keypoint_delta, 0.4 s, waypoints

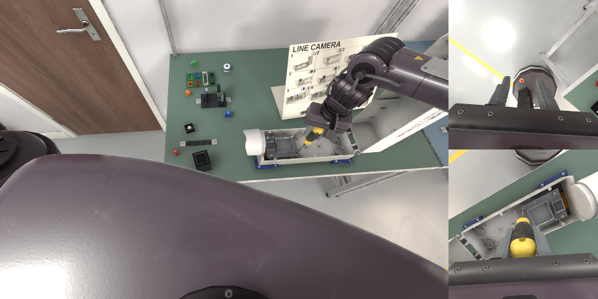R 288 553 300, 0 100 0, -95 0 31, 31. L -486 546 175, 0 100 -1, 76 0 64, 44. Base. Head 20 66. Camera 1600, 0 91 41, 100 0 0

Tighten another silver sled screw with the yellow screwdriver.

R500494499470501516528501486 L500500500 B500500500
